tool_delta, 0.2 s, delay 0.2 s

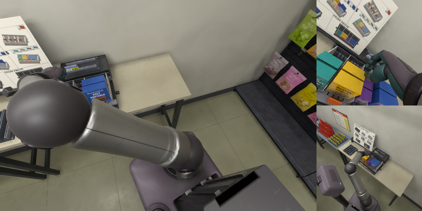R -461 540 440, -8 97 25, -33 -26 91, 12, tips 15 33 125, 24 60 125, 6 60 125, -10 41 64, -21 39 59. Base. Camera 693, 0 86 52, 100 0 0

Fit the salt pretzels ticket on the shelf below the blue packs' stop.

R470607521509500502499t500501500i500500500m500500500r500500502l500500500 B500500500
